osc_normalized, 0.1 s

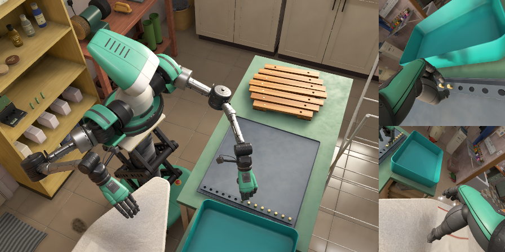R 346 -398 271, 0 0 -100, 100 0 0, 96, tips 15 -12 123, 21 106 124, 4 106 125, -12 107 122, -28 104 102. L 641 -19 66, 0 -1 -100, -70 71 -1, 10, tips 15 -29 124, 15 -64 125, 6 -44 74, -10 -40 66, -21 -39 60. Base. Camera 964 -693 1449, -42 48 -77, 79 60 -6

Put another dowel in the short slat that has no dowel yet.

[0.000, 0.000, 0.000, 0.000, 0.000, 0.000, -1.00, 0.000, 0.000, 0.000, 0.000, 0.000, 0.000, 0.000, 0.000, 0.000, 0.000, 0.000, 0.000, 0.000, 0.000, 0.000, 0.014, -0.002, -0.044, 0.000, 0.000, 0.000, 0.79, 0.000, 0.000, 0.000, 0.000, 0.000, 0.000, 0.000, 0.000, 0.000, 0.000, 0.000, 0.000, 0.000, 0.000, 0.000, 0.000, 0.000, 0.000]
